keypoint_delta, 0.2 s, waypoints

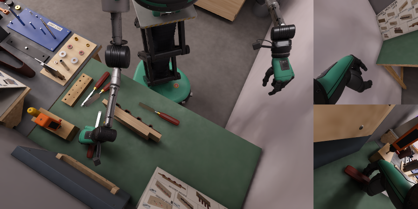R -271 896 122, 0 100 0, -99 0 13, 21, tips 15 28 124, 24 64 125, 7 64 125, -10 40 60, -21 40 54. L 499 701 324, 5 97 -26, -18 26 95, 19, tips 15 -23 125, 15 -71 125, 6 -44 74, -10 -40 66, -22 -39 60. Base. Camera 1732, 3 94 33, 100 -4 0

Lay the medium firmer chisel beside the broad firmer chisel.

R503471503485500503514500499t502522493i498489497m499489495r500501497l501501498 L500500501t500500500i500500500m500500500r500500500l500500500 B500500501
